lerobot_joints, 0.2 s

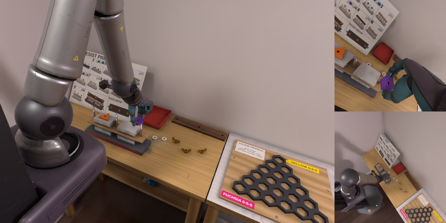R joints 26 25 15 139 -9 -19 -6, 414 -33 174, 0 0 -100, 100 2 0, 39, tips 15 16 125, 24 71 125, 6 71 125, -10 42 58, -22 41 52. Torso joints 800. Base. Camera -204 -398 700, 77 30 -56, 41 -91 8
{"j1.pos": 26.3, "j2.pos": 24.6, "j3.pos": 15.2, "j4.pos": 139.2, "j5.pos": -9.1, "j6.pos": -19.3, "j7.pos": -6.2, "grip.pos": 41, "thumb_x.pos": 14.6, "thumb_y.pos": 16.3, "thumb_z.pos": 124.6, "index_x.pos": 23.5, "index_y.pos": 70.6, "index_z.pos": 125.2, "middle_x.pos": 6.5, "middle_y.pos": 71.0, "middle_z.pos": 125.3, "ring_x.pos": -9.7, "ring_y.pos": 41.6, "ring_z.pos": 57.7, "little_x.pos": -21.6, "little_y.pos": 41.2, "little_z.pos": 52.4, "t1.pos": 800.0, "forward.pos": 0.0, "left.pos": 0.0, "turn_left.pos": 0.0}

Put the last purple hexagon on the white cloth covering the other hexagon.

{"j1.pos": 8.8, "j2.pos": 29.6, "j3.pos": 10.6, "j4.pos": 136.2, "j5.pos": 12.0, "j6.pos": -23.2, "j7.pos": -13.5, "grip.pos": 26, "thumb_x.pos": 15.0, "thumb_y.pos": 25.0, "thumb_z.pos": 123.7, "index_x.pos": 23.2, "index_y.pos": 67.4, "index_z.pos": 124.7, "middle_x.pos": 6.4, "middle_y.pos": 68.3, "middle_z.pos": 124.6, "ring_x.pos": -9.7, "ring_y.pos": 41.4, "ring_z.pos": 57.8, "little_x.pos": -21.4, "little_y.pos": 41.3, "little_z.pos": 52.4, "t1.pos": 800.1, "forward.pos": -0.1, "left.pos": 0.1, "turn_left.pos": 0.0}
